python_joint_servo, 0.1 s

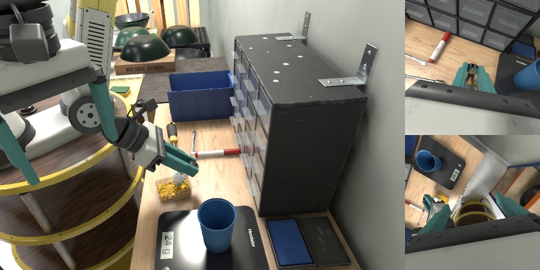R joints -13 17 -1 92 -9 73 15, 563 -94 1134, 0 0 -100, 0 -100 0, 110. L joints -5 35 23 128 91 -66 -29, 556 139 931, 44 58 -69, 80 -60 0, 25. Camera 906 -183 1367, -56 59 -59, 75 66 -5
right.servo_j([-0.232, 0.293, -0.011, 1.609, -0.162, 1.277, 0.270])
right.gripper.move(0.110)
left.servo_j([-0.095, 0.617, 0.404, 2.234, 1.590, -1.150, -0.511])
left.gripper.move(0.025)

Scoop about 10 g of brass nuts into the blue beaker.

left.servo_j([-0.111, 0.636, 0.403, 2.199, 1.663, -1.188, -0.492])
left.gripper.move(0.000)
